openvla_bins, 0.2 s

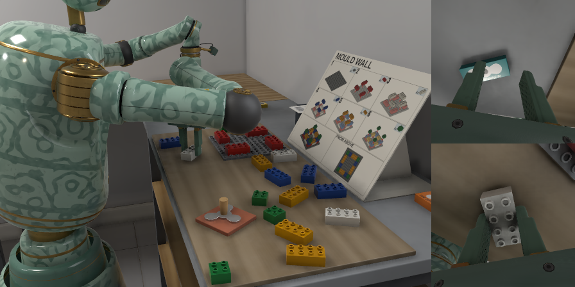R -66 18 1206, 3 94 33, 91 11 -41, 30. L -78 -180 1527, 4 94 33, 22 31 -92, 41. Base. Camera 459, -3 -94 -34

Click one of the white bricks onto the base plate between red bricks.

133 113 126 128 111 122 3 128 128 128 128 128 128 96 128 128 128
